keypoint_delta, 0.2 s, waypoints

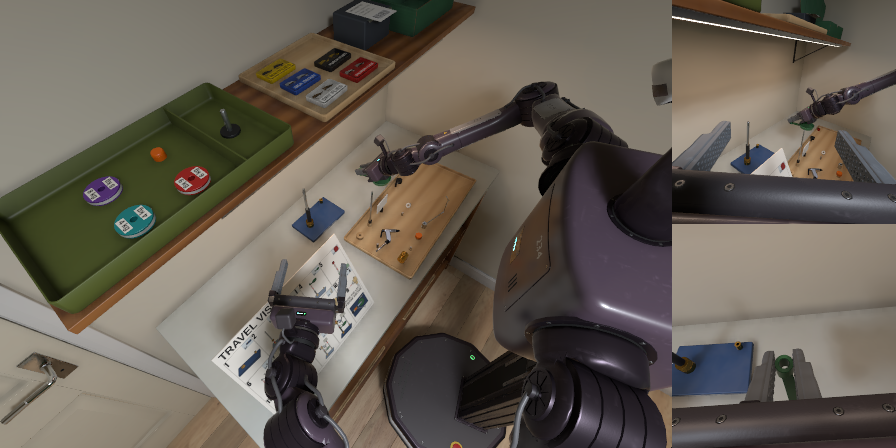R 52 809 812, -61 62 50, 64 0 77, 18. L -72 567 297, 12 8 99, 99 -3 -12, 110. Base. Camera 988, -4 81 58, 100 5 0

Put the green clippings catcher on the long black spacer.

R467479497487500462455500441 L500500500500500499500500499 B500500500
